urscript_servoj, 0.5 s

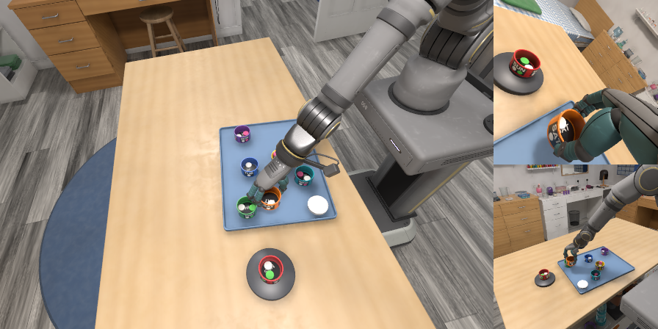R joints -28 33 -10 111 -13 0 23, 511 168 89, 0 0 -100, 98 20 0, 44, tips 13 11 105, 20 67 105, 5 68 105. Torso joints 551. Base. Camera 597 437 606, -8 -58 -81, -97 23 -6
servoj([-0.4823, 0.5766, -0.1668, 1.9365, -0.2233, 0.0069, 0.3960])
rq_move(116)
set_thumb([0.013, 0.011, 0.105])
set_index([0.020, 0.067, 0.105])
set_middle([0.005, 0.068, 0.105])
set_torso([0.551])
set_base([0.000, 0.000, 0.0000])

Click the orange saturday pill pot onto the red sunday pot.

servoj([-0.7312, 0.8396, -0.2339, 1.4672, -0.1261, 0.2356, 0.4764])
rq_move(162)
set_thumb([0.016, 0.043, 0.096])
set_index([0.018, 0.050, 0.102])
set_middle([0.005, 0.051, 0.101])
set_base([0.000, 0.000, 0.0001])
